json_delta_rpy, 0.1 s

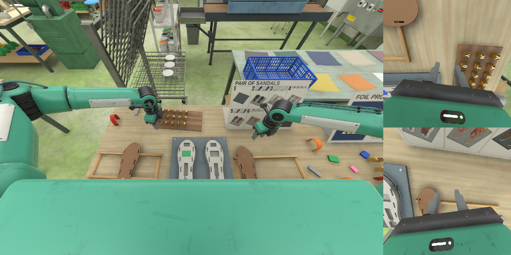R 461 -357 902, 0 1 -100, 30 -96 -1, 38. L 538 193 904, -1 0 -100, 98 -20 -1, 38. Base. Head 0 57. Camera 125 -1 1503, 55 0 -84, 0 -100 0

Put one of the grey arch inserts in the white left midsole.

{"left": {"position": {"x": 12.4, "y": 13.4, "z": -0.4}, "rotation": {"roll": 0.2, "pitch": -0.2, "yaw": 6.4}}}
